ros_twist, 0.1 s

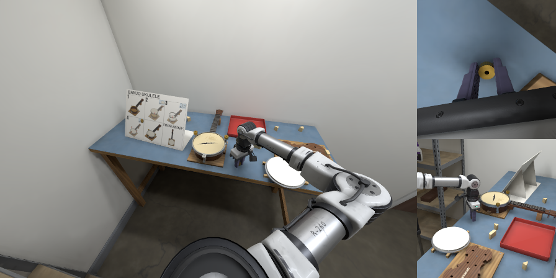R 734 -109 12, 0 1 -100, -62 79 1, 23. Base. Camera 253 8 598, 75 7 -66, 9 -100 0

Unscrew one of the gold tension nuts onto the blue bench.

twist: {linear: {x: 0.000, y: 0.000, z: 0.000}, angular: {x: 0.00, y: 0.00, z: 0.00}}
gripper: {position: 0.034}
cmd_vel: {linear: {x: 0.000, y: 0.000}, angular: {z: 0.00}}
